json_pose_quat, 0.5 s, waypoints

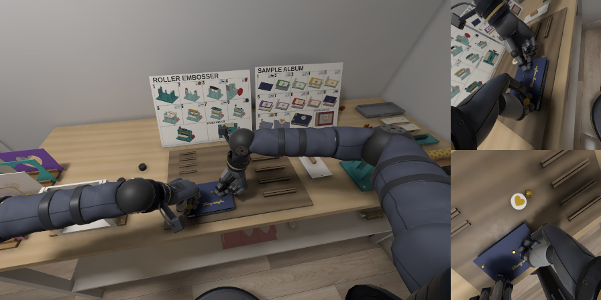R 446 -49 47, -22 68 -70, 21 -66 -72, 0, tips 16 41 124, 24 50 125, 5 46 122, -9 41 61, -21 40 55. L 408 49 47, 0 2 -100, -66 75 1, 11, tips 18 -34 124, 24 -58 125, 6 -62 126, -10 -40 61, -21 -40 55. Base. Head -10 46. Camera 129 -13 575, 69 -12 -72, -17 -98 0
{"right": {"position": [0.446, -0.049, 0.047], "rotation": [0.385, -0.910, -0.141, 0.060], "gripper": 0.000, "thumb": [0.016, 0.041, 0.124], "index": [0.024, 0.050, 0.125], "middle": [0.005, 0.046, 0.122], "ring": [-0.009, 0.041, 0.061], "little": [-0.021, 0.040, 0.055]}, "left": {"position": [0.408, 0.049, 0.047], "rotation": [0.005, -0.353, 0.936, 0.007], "gripper": 0.011, "thumb": [0.018, -0.034, 0.124], "index": [0.024, -0.058, 0.125], "middle": [0.006, -0.062, 0.126], "ring": [-0.010, -0.040, 0.061], "little": [-0.021, -0.040, 0.055]}, "base": [0.000, 0.000, 0.000], "head": [-0.175, 0.799]}

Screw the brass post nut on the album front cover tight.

{"right": {"position": [0.446, -0.049, 0.046], "rotation": [0.385, -0.910, -0.140, 0.063], "thumb": [0.016, 0.044, 0.123], "index": [0.023, 0.048, 0.125], "middle": [0.006, 0.050, 0.125], "ring": [-0.010, 0.041, 0.061], "little": [-0.021, 0.040, 0.054]}, "left": {"position": [0.410, 0.051, 0.047], "rotation": [0.000, 0.016, 1.000, 0.002], "gripper": 0.000, "thumb": [0.012, -0.041, 0.121], "index": [0.024, -0.056, 0.124], "middle": [0.006, -0.056, 0.123], "ring": [-0.010, -0.041, 0.057], "little": [-0.021, -0.041, 0.052]}}
